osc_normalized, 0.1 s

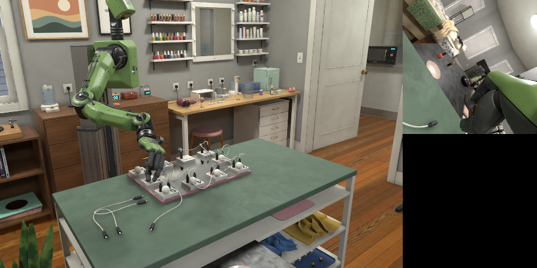R 441 -718 983, -6 -57 -82, 74 -57 35, 11, tips 16 28 124, 15 66 125, 6 43 74, -10 40 66. Base. Camera 769 -1617 1415, -17 94 -29, 98 17 -2

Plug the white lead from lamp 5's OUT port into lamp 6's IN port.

[0.016, -0.051, 0.001, -0.049, 0.072, 0.073, 0.76, 0.000, 0.000, 0.000, 0.000, 0.000, 0.000, 0.000, 0.000, 0.000, 0.000, 0.000, 0.000, 0.000, 0.000, 0.000]
